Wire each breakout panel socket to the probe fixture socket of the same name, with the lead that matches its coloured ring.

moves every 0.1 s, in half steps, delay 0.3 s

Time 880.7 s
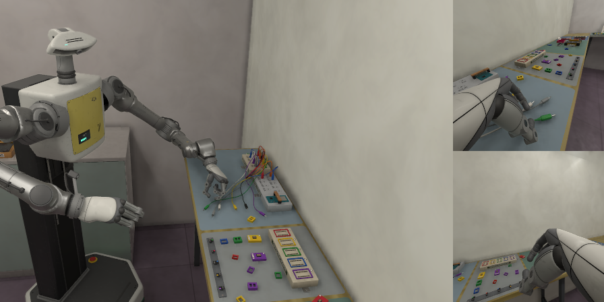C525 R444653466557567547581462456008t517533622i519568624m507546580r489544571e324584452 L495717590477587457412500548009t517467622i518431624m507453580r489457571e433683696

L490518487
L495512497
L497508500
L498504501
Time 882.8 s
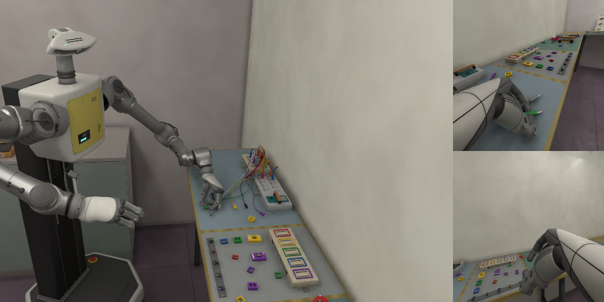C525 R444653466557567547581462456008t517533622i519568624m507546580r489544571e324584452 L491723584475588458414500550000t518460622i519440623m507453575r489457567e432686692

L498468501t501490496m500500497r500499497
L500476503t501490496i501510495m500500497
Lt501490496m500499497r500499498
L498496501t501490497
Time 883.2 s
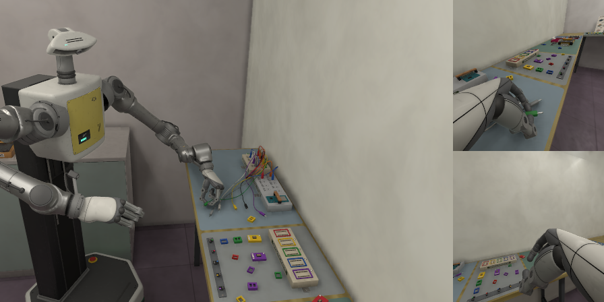C525 R444653466557567547581462456008t517533622i519568624m507546580r489544571e324584452 L491717584476588458414500550000t518460622i520439623m507453572r489456564e433685693

Lt501490497m500499499r500499499
Lt501490496r499498499
Lt501490496
L502480506503500498500t501490496r500499500
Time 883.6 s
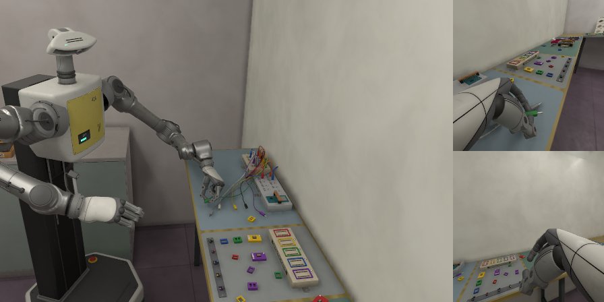C525 R444653466557567547581462456008t517533622i519568624m507546580r489544571e324584452 L491714584476588458414500550000t518460622i520439623m507452568r489455561e434684693

L509448511508500494500t500490497
L521422517516500488500t500489496i501511494
L533408525522500483500t501486495i502514493
L547410534528502478500t501484493i503516491
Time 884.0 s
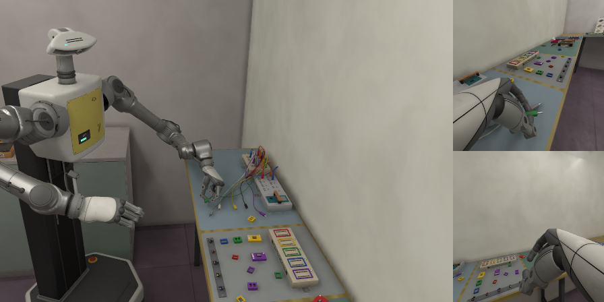C525 R444653466557567547581462456008t517533622i519568624m507546580r489544571e324584452 L492711585477589460414500550000t518460622i520439623m507452568r489453560e437681693

L562424540534502475500t501482492i502518490
L572444545536500474500t501483492i503517490
L577464546536500471500t500488496i502511494m500499499r500500499
L579480547538500470500t500487495i502512493
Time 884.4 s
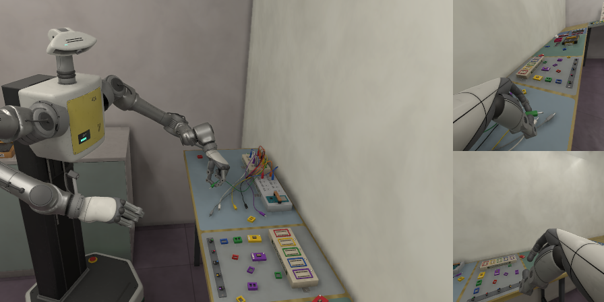C525 R444653466557567547581462456008t517533622i519568624m507546580r489544571e324584452 L499695590488596474414503551000t518460622i520440623m507452568r489453560e445671694

L579490547539500469500t500485494i503514492
L579496547539500469500t500483492i503517490
L579498547539500469500t501480491i503519489r500500501
L580498546539500469500t501478490i502520487m500500501e519476482
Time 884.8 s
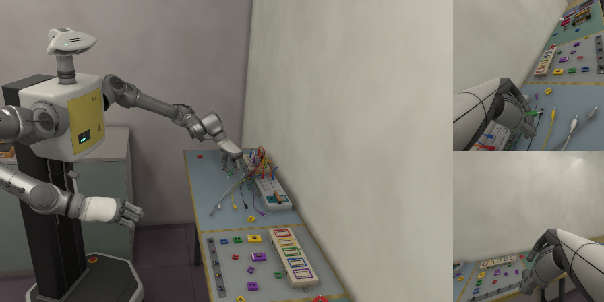C525 R444653466557567547581462456008t517533622i519568624m507546580r489544571e324583452 L519687602511599505415507553000t518460622i520440623m507451567r489453559e455657691

L580500546538500470500t501477490i503521487
L584500551536500471500t501477490
L587504551535502470500t501477490
L588514553533502471500t501477489
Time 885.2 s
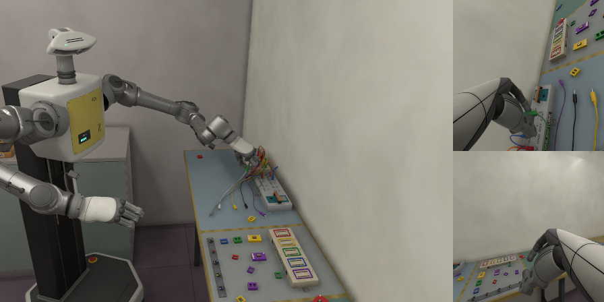C525 R444653466557567547581462456008t517533622i519568624m507546580r489544571e324583452 L536686612530591530417510555000t518460622i520440623m507451567r489453560e458653689

L589532554530502474500t501477489
L576554547522502480500t501477489e504522466
L548576531516502488500t501477489e498530466
L524574517509502493500t501477489
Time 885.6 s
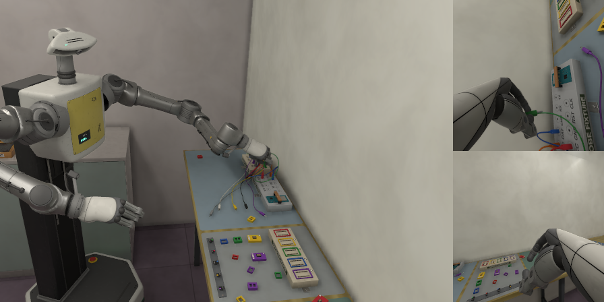C525 R444653466557567547581462456008t517533622i519568624m507546580r489544571e324583452 L556686623547572551419512558000t518460622i519440623m507451568r489453560e461651684

L506558508t501477489
L497540502t501477489i505521486
L496526501499500498500t500480491i504519488
L497516500t499485494i503515492m500500499r500500499
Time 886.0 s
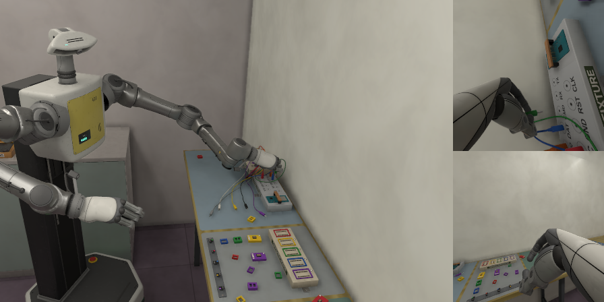C525 R445654466557567547581462456008t517533622i519568624m507546580r489544571e324583452 L569700631554559560421512560000t518460622i519440623m507451568r489453560e460658677

L498508501t498490496i502510495
Lt498490496
Lt498490496
Lt498489496
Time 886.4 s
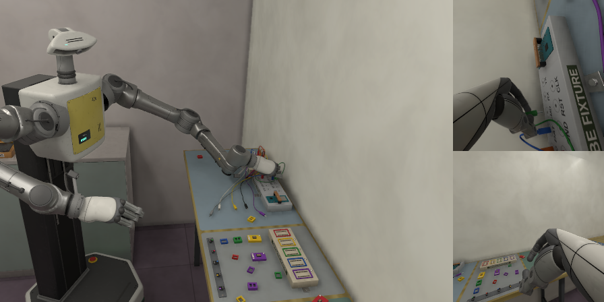C525 R444653466557567547581462456008t517533622i519568624m507546580r489544571e324583452 L569705631555558560421513560000t518460622i520440623m507451568r489453560e460660676

L497500502500506500500t498489496
L495502504504516499500t498489496r500500501
L494504505504516499500t498489496m500500501
L495506504502508499500t498489496
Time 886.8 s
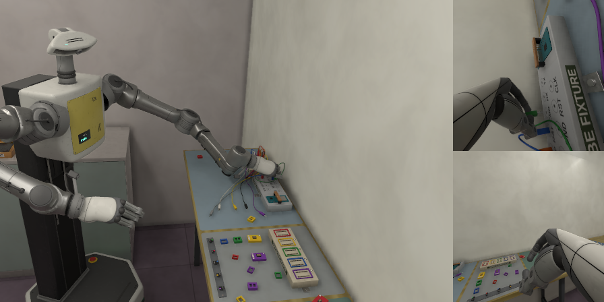C525 R444653466557567547581462456008t517533622i519568624m507546580r489544571e324583452 L569705631555558560421513560000t518460622i519440623m507451567r489453559e459660677

L498506501t498489496
L500506500t498489496
L498506501t498489496
L497506502t498489496
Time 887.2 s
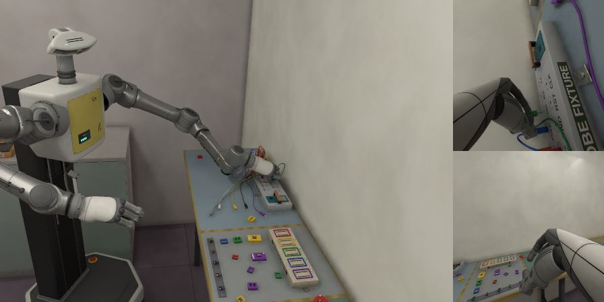C525 R444653466557567547581462456008t517533622i519568624m507546580r489544571e324583452 L568707631560557556426512567000t518461622i519440623m507451568r489453560e458660680

L498504504t497489496
Lt497489496
Lt497489496
Lt497489496
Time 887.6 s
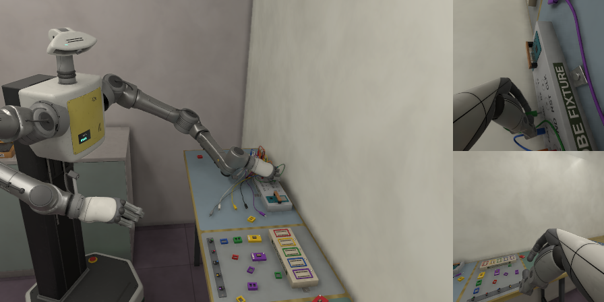C525 R444653466557567547581462456008t517533622i519568624m507546580r489544571e324583452 L568708631560557556427512567000t518460622i519440623m507451568r489453560e458661679

Lt497489496
L500504503499500498500t497489496
L500510503t497489496
L499514506498500497500t497487495i502512494
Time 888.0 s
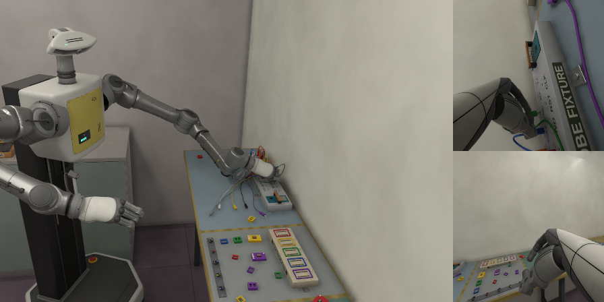C525 R444653466557567547581462456008t517533622i519568624m507546580r489544571e324583452 L568709631560557556427512567000t518460622i519440623m507451568r489453560e458661679

L502514506495500497500t497484493i502514492
L501518504495500497500t497482492i503517490
L499522506t498480492i504519489
L499520506t498478491i504520488
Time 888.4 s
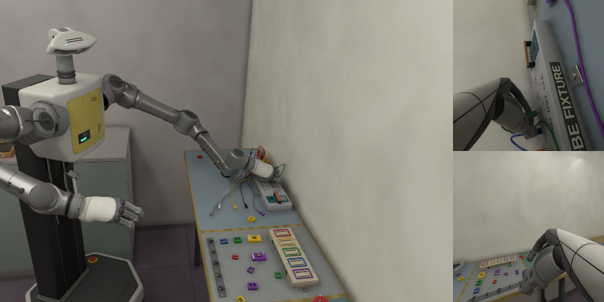C525 R444653466557567547581462456008t517533622i519568624m507546580r489544571e324583452 L569710631561556556427513567000t518460622i519440623m507451568r489453560e457662679

L501516507t498477490i503521487
Lt498477490i504521487
Lt498477490
Lt498477490
